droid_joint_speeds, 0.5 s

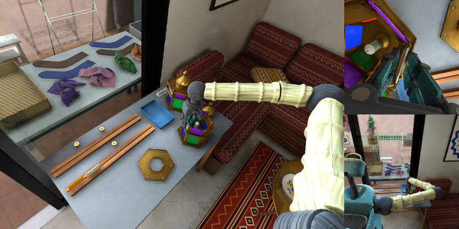R joints 100 74 65 113 -94 -74 -118, 625 -450 154, 0 0 -100, 39 92 0, 20. Torso joints 759. Base. Camera 278 83 948, 42 -48 -77, -63 -76 13

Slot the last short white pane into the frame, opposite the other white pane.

[0.07, 0.02, 0.01, 0.02, 0.04, -0.07, 0.00, 0.82, 0.000, 0.000, 0.000, 0.000]
